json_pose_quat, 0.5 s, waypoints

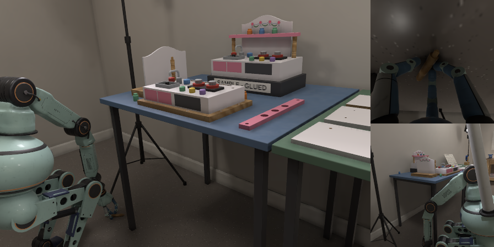R 365 5 19, 20 -18 -96, 86 51 8, 23, tips 0 -35 147, 10 6 147, -10 6 147. Base. Camera -608 -1187 1060, 80 51 -32, 52 -85 -7
{"arm": {"position": [0.365, 0.005, 0.019], "rotation": [0.133, 0.495, 0.858, -0.030], "gripper": 0.023, "thumb": [0.000, -0.035, 0.147], "index": [0.010, 0.006, 0.147], "middle": [-0.010, 0.006, 0.147]}, "base": [0.000, 0.000, 0.000]}

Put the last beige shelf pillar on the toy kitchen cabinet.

{"arm": {"gripper": 0.014, "thumb": [0.000, -0.020, 0.148], "middle": [-0.011, 0.006, 0.147]}}
